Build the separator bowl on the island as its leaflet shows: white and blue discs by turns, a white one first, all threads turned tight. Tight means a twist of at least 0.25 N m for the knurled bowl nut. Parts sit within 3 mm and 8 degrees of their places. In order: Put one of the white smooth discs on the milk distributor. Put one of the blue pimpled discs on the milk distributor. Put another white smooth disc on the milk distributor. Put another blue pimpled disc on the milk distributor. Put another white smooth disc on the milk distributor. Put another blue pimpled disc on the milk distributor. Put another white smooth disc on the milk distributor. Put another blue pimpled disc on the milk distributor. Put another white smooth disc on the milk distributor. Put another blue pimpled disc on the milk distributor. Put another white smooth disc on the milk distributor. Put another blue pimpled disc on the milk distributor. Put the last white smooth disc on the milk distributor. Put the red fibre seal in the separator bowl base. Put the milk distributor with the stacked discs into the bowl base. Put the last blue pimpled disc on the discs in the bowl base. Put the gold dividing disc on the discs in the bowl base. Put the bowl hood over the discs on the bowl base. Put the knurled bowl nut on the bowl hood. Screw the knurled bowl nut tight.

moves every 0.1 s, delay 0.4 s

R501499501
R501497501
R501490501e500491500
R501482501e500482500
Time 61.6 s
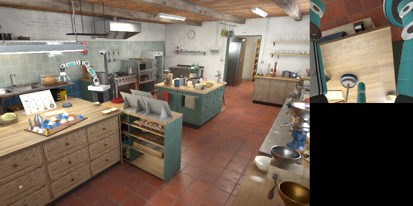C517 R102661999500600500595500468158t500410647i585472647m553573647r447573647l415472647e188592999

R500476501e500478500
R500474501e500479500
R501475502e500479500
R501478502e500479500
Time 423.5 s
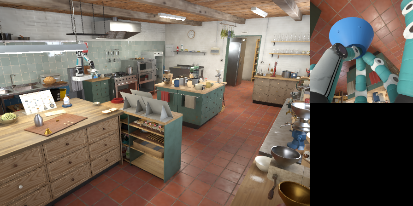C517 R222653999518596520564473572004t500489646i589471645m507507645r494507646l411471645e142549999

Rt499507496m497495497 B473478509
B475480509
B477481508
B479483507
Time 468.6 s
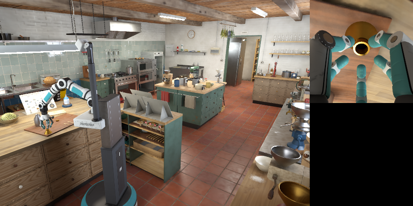C517 R204722751501600500408500462048t500468647i530490646m519526646r481526647l470490646e280595729

R500510500
R501512500
R502510500
R502505501
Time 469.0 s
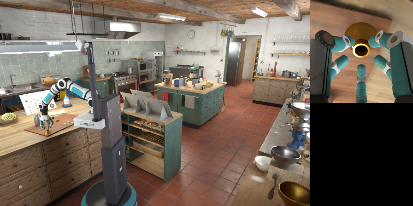C517 R203723751500600500408500462048t500468647i530490646m519526646r481526647l470490646e280595729

hold
hold
R501499500
Rt500502499i499500500m499499500r502498499l501500500
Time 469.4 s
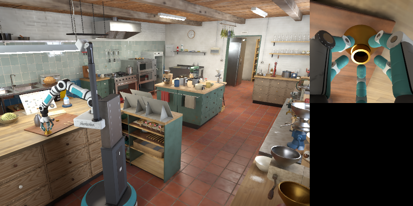C517 R203728751500600500408500462048t500468647i530490646m519526646r481526647l470490646e278598729

Rt500506499i496501500m498496500r503495499l504501500
Rt500505500r503495500
Rt500504500i496501500m497496500r503496500l504501500
Rt500504500i496501500m497496500r503496500l504501500
Rt500504500i496501500m497496500r503496500l504501500
Rt500504500i496502500m497496500r503496500l504502500
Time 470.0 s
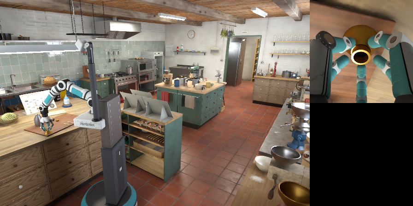C517 R203728751500600500408500462041t500472646i529491646m517524646r483523646l471491646e278599729

Rt500504500i496502500m497496500r503496500l504502500
Rt500499500i495502500m497496500r500499500l504502500
Rt500499500i495501500m499500500r500500499l505501500
Rt500503499i497501499m498497498r503496498l503501499
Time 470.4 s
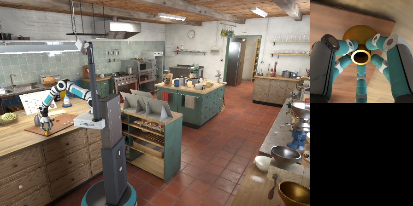C517 R203728751500600500408500462031t500477646i524492647m514519647r487518647l476492646e278599729

Rt500507498i493502496m495493496r506492496l507502496
Rt500510495i489504493m492489493r509488493l512504493
Ri488504493
Rt500509496
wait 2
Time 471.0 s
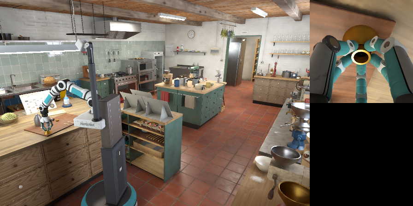C517 R203728751500600500408500462027t500478647i521493647m512517647r488517647l479493647e278599729

hold
R501498501
R501493501
R501487500
R502477500
R504468500500502500500
R511461498500508500500
R520458495500515500500i490504495r508488493l511503495
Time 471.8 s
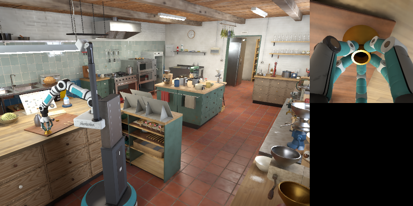C517 R203727751500600500408500462026t500479647i520493646m512517646r488517647l479494646e279598729

R526459493500520500500
R529461492500523499500
R531462491499524499500
R531462491499524500500
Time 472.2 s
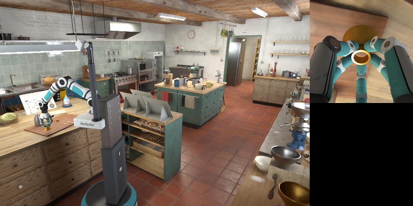C517 R205714750499600500406500467026t500479647i520493646m512517646r488517647l479494646e283589728

R531462492500524500500
R531462492500524499500
R530462491499524499500
R530462491499524499500
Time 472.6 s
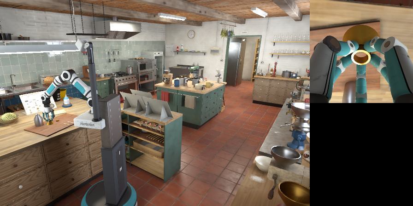C517 R217697746499600500400499500026t500478647i520493646m512517646r488516647l479493646e296572724

R531462492500524499500
R531462492500524500500
R531462492499524500500
R530464492499523499500
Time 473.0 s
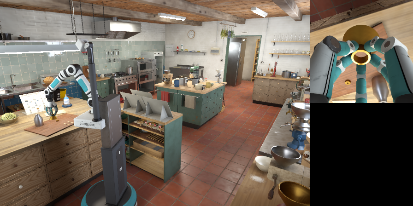C517 R231680742499600500407499537026t500478647i520493646m512517646r488516647l479493646e312560719

R525469494500519499500
R518476495500514499500t500510495m494490495r509488493
R510487498499508499500
R504496500
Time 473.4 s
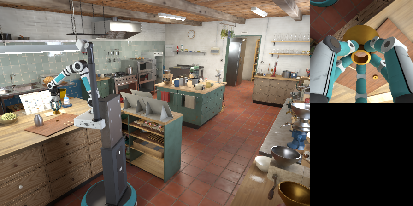C517 R244664738499600500427499568026t500478647i520493646m512517646r488516647l479493646e331551714

R501499501500500500500
hold
hold
B498500501
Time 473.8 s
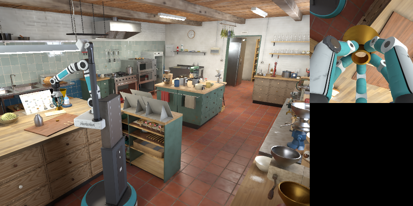C517 R252653736500600500444500583026t500479646i520493646m512517646r488517647l479493646e341549711

B495500502
B490499504
B486498506
R503499501 B482498507
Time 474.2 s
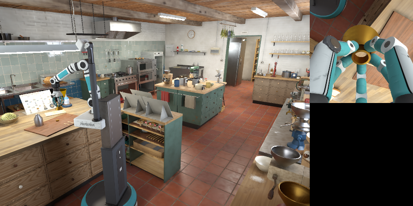C517 R252653736500600500444500583026t500479646i520493646m512517646r488517647l479493646e342549711

B478498508
B475498510
B471497512
B467497513
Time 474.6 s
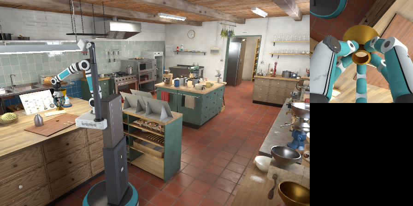C517 R256653733500600500442500582026t500479646i520493646m512517646r488517647l479493646e346549710

Ri491503496m493490494r509487492l510502495 B463497514
B460496516
B457495518
B454495519
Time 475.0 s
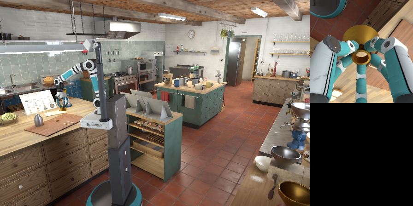C517 R267654727500600500440500580026t500479646i520493646m512517646r488517647l479493646e356549707

B451495520
B448495521
B445494522
B442494523
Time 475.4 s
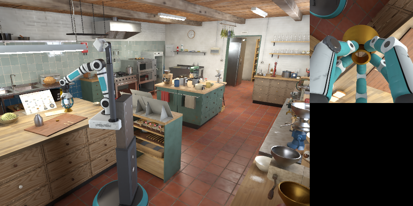C517 R284654719500600500436500577026t500479646i521493646m512517646r488516647l479493646e374549704

B440493524
B438493525
B435493526
R501499501 B433493527
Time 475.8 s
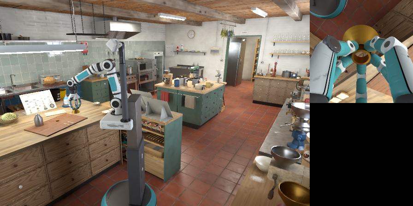C517 R307654710500600500431500572026t500479646i521493646m512517646r488516647l479493646e396549700

B432492527
B431492528
B430492528
B429492529
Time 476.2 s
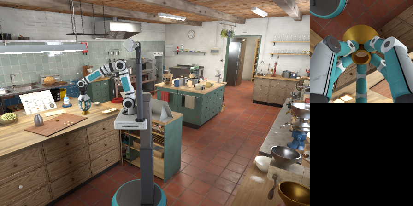C517 R335654700500600500425500566026t500479646i521493646m512517646r488516647l479493646e424549698

B427492529
B426492529
B427492530
B427492530
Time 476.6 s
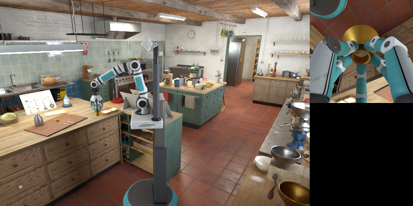C517 R366654693500600500420500560026t500479646i521493646m512517646r488516647l479493646e455549698

B426492529
B426491529
B427491530
B428492529
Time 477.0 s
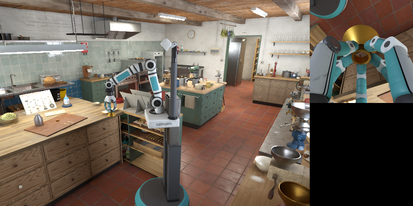C517 R400653688500600500415500552026t500479646i521493646m512517646r488516647l479493646e488549701

Rt500511495i491504496l509502496 B429492528
B430492528
B431492528
B433493527
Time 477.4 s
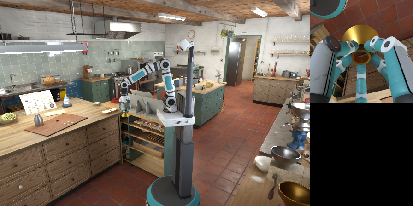C517 R434653686500600500410500544026t500479646i521493646m512517646r488516647l479493646e520549708

B435493527
B436493526
B438493525
B441494524
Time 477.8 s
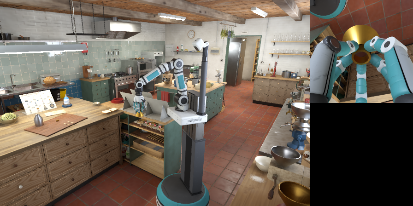C517 R466653687500600500407500536026t500479647i521493647m512517646r488516647l479493646e550549716

B443494523
B446494521
B449494520
B452495519
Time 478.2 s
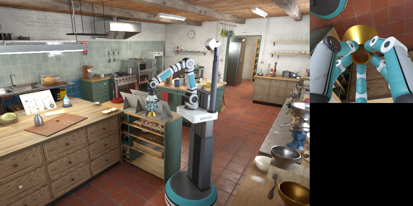C517 R495653690500600500404500528026t500479647i521493647m512517646r488516647l479493646e577549726

B455496518
B458496517
B461496516
B465496514
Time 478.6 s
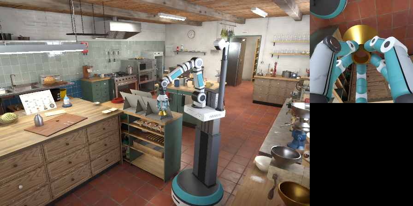C517 R519653695500600500402500522026t500479647i521493647m512517646r488516647l479493646e599549737

B469497513
B472497511
Rt501511494r509486491l508502496 B476498510
B480498508
